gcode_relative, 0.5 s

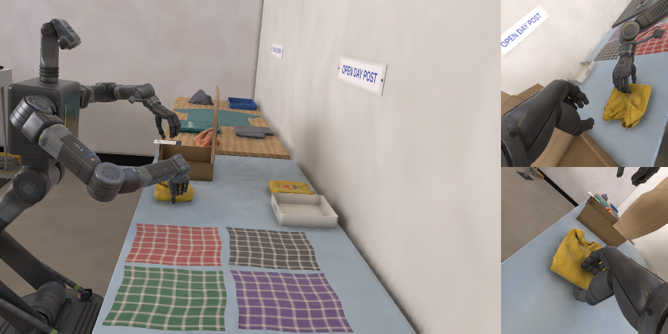R 475 21 21, 0 21 -98, -1 98 21, 46, tips 15 16 124, 21 77 125, 4 77 125, -13 78 122, -27 80 109. L 424 226 222, 22 -15 -96, -79 55 -26, 30, tips 15 -24 124, 21 -69 125, 4 -69 125, -13 -70 122, -27 -72 110. Base. Camera 564 -1726 674, 11 95 -28, 99 -9 10

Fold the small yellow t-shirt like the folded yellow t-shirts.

T1 G91 G1 X-0.3 Y-0.1 Z-0.5 A0.0 B0.0 C0.0 S36.5
T1 M100 (thumb) 0.1 5.7 0.1
T1 M100 (index) 0.0 -5.0 0.0
T1 M100 (middle) 0.0 -5.1 0.0
T1 M100 (ring) 0.0 -6.1 -1.0
T1 M100 (little) -0.1 -5.2 0.0
T2 G91 G1 X-0.1 Y-0.1 Z0.7 A-0.2 B0.1 C0.4 S29.5
